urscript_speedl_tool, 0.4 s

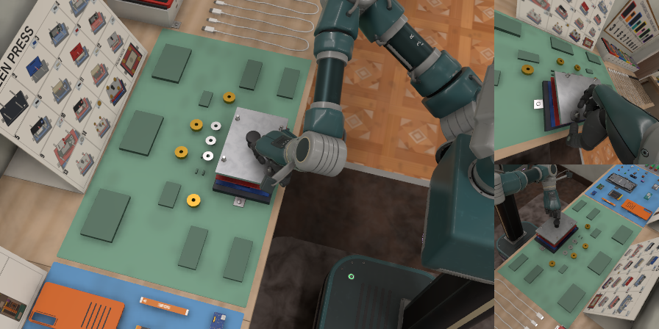R 69 984 542, 1 100 0, -62 0 79, 19, tips 17 23 107, 17 71 108, 6 43 71, -10 42 62, -21 39 56. Base. Camera 1051, 2 87 49, 100 -2 0

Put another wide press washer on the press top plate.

speedl(in_tool([-0.001, 0.000, -0.018, 0.00, 0.00, 0.00]), a=5)
rq_move(204)
set_thumb([0.000, 0.000, 0.000])
set_index([0.000, 0.000, 0.000])
set_middle([0.000, 0.000, 0.002])
set_ring([0.000, -0.001, 0.005])
set_little([-0.001, 0.000, 0.002])
set_base([0.000, 0.000, 0.000])
